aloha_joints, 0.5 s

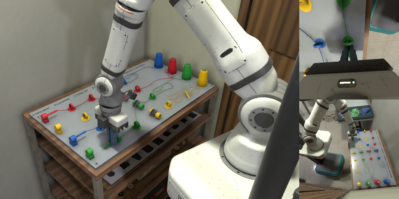R joints -33 38 123 1 18 106, 423 235 17, 1 1 -100, -96 -27 -1, 6. Torso joints 500. Base. Camera -237 520 649, 70 -46 -55, -53 -85 2
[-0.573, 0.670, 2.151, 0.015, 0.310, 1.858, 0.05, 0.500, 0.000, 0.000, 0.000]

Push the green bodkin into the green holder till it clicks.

[-0.647, 0.639, 2.121, 0.008, 0.371, 1.947, 0.00, 0.500, 0.000, 0.000, 0.000]
